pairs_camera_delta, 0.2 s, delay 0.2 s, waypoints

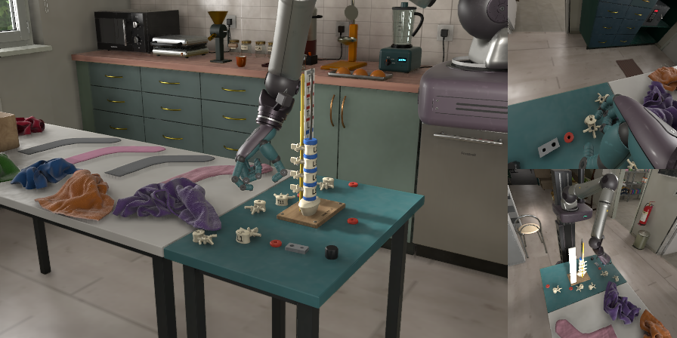R 22 42 1253, 31 95 7, -94 32 -11, 27, tips 16 18 107, 16 76 108, 7 43 74, -10 40 66, -21 39 59. Base. Camera 561, -1 -95 -32

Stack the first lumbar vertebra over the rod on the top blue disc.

position x=-20 y=+29 z=+10 rotation rx=-2.7 ry=-35.6 rz=-9.8 grip=+1 thumb thumb_x=+0 thumb_y=+0 thumb_z=-1 index index_x=+0 index_y=+0 index_z=+0 middle middle_x=+0 middle_y=+1 middle_z=-1 ring ring_x=+0 ring_y=+0 ring_z=+0 little little_x=+1 little_y=+0 little_z=-1 | base forward=+0 left=+0 turn_left=+0.0
